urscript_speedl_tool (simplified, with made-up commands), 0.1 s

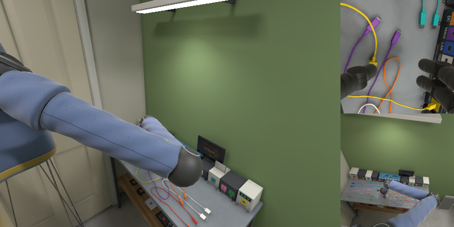R -78 737 892, 33 89 31, 65 -45 61, 65, tips 0 -44 172, 15 43 173, -15 44 173. Base. Camera 814, 1 41 91, 100 -1 0

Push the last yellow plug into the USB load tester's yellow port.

speedl(in_tool([-0.003, 0.031, -0.010, -0.23, 0.05, -0.13]), a=5)
rq_move(145)
set_thumb([0.000, 0.000, 0.000])
set_index([0.000, 0.000, 0.000])
set_middle([0.000, 0.000, 0.000])
set_base([0.000, 0.000, 0.00])
